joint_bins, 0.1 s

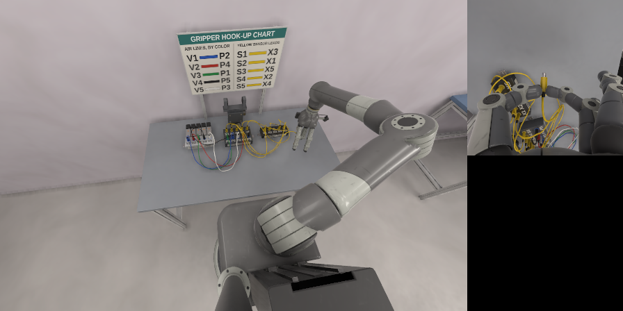R joints 72 71 63 88 140 -82 46, 554 -321 982, -7 7 -100, -95 30 9, 5, tips 0 -18 158, 30 105 171, 0 11 161, -30 105 171. Torso joints 909. Base. Camera 7 146 1763, 51 -8 -86, -15 -99 0

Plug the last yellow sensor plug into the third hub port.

127 135 133 119 136 126 121 0 128 128 128 128 128 128 128 128 128 128 128 128 128 128 128 128
